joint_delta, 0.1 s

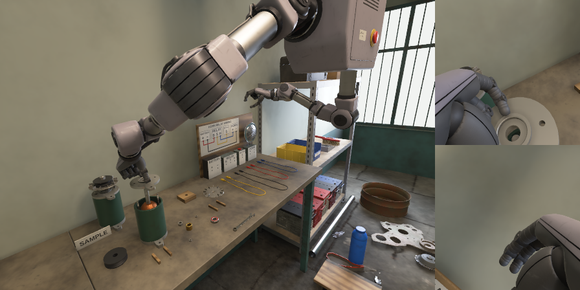R joints -4 11 124 39 -35 -23, 544 -221 428, 71 29 -65, 60 24 76, 36, tips 15 22 124, 23 73 126, 5 73 125, -11 40 66, -27 38 59. L joints -24 61 99 65 -34 13, 393 512 237, -3 -25 -97, -100 -7 5, 24, tips 15 -20 109, 23 -73 110, 5 -45 63, -12 -43 56, -28 -40 50. Torso joints 713. Base. Camera -305 738 556, 74 -61 -29, -65 -76 -6

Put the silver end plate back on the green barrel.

R500500500500500500501t500500500i500500500r500500499l500500500 L518464483476488483485t504482493i499517493r500500500l500500500 B500500500
